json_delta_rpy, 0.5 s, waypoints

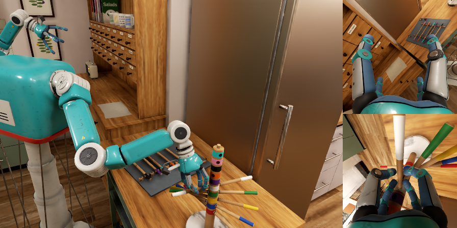R -2 -804 1064, -7 -41 -91, 100 -1 -7, 24, tips 0 -19 123, 19 0 123, 0 18 123, -18 0 123. L 359 146 1455, 43 -72 -55, -80 -59 14, 126, tips 0 73 123, 73 0 123, 0 -73 123, -73 0 123. Base. Camera -629 -966 1628, 84 36 -41, 40 -91 2

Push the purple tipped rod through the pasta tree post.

{"right": {"position": {"x": 0.6, "y": 2.0, "z": 2.8}, "grip": 0.26, "thumb": {"thumb_x": 0.0, "thumb_y": -2.0, "thumb_z": -0.1}, "index": {"index_x": 0.8, "index_y": 0.0, "index_z": -0.1}, "middle": {"middle_x": 0.0, "middle_y": 3.5, "middle_z": 0.1}, "ring": {"ring_x": -3.6, "ring_y": 0.0, "ring_z": 0.0}}, "left": {"position": {"x": -0.2, "y": 0.0, "z": 0.1}}, "base": {"forward": 0.3, "left": 0.0, "turn_left": 0.0}}
